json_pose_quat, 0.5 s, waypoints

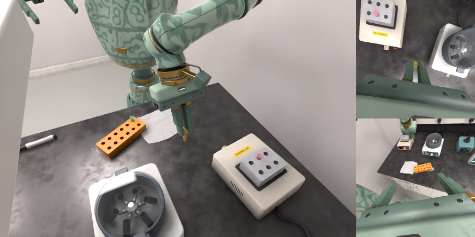R 377 -28 334, 25 75 -62, 95 -30 2, 110. L 534 435 164, 21 26 -94, 76 -64 0, 12. Camera 870 557 540, -67 -28 -69, -36 93 -2
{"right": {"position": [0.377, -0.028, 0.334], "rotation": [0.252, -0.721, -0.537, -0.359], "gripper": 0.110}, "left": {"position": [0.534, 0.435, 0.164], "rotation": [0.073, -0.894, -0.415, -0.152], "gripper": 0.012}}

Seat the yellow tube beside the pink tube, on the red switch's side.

{"left": {"position": [0.520, 0.590, 0.158], "rotation": [0.074, -0.893, -0.416, -0.153], "gripper": 0.008}}
